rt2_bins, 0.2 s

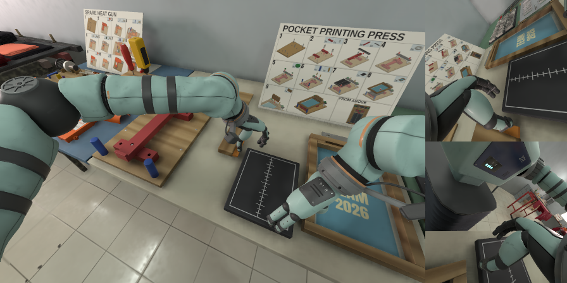R 337 -137 907, 0 0 -100, -38 93 0, 53, tips 13 7 105, 20 72 106, 6 72 105. L 534 -74 903, -1 0 -100, -40 92 0, 53, tips 13 -7 104, 20 -72 105, 5 -72 105. Base. Head 4 32. Camera 220 5 1252, 68 6 -73, 7 -100 -2

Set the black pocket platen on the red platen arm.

0 124 131 124 128 128 137 87 128 128 128 128 128 128 128 128 128 132 124 126 129 128 132 87 128 128 128 128 128 128 128 128 128 128 128 128 128 128
